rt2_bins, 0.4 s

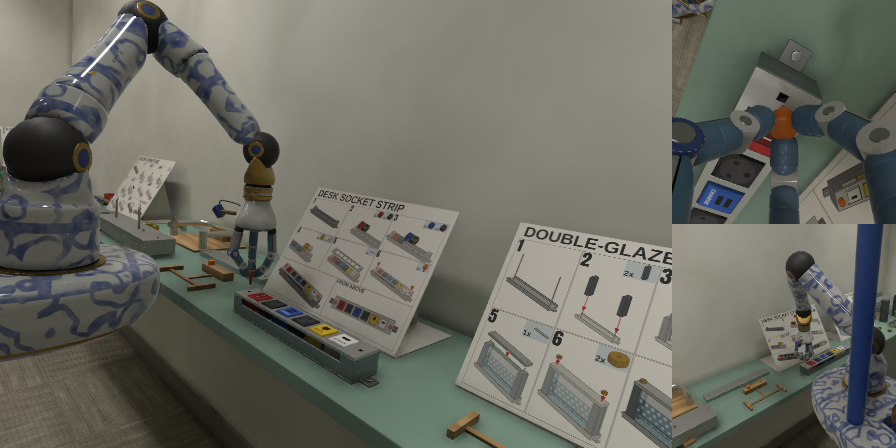R 416 41 93, 0 0 -100, 98 20 0, 11, tips 0 -15 146, 12 7 146, -10 6 146. Base. Camera 92 -790 338, 53 84 -15, 85 -52 10

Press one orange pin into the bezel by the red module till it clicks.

0 127 128 117 128 128 128 241 128 128 128 128 128 128 128 128 128 128 128 128
